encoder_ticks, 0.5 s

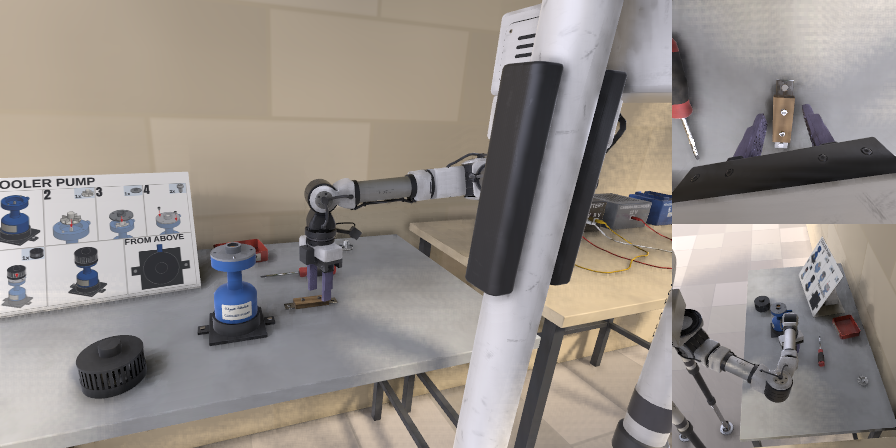R joints 39 81 -101 119 -103 85 -22, 625 153 35, 0 0 -100, -97 -23 0, 50. Torso joints 683. Base. Camera -93 407 441, 88 -36 -31, -36 -93 4
2489,2969,896,3397,875,3011,1799,50,683,0,0,2048

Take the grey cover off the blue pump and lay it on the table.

2378,3065,1033,3390,1023,3084,1541,50,683,0,0,2048
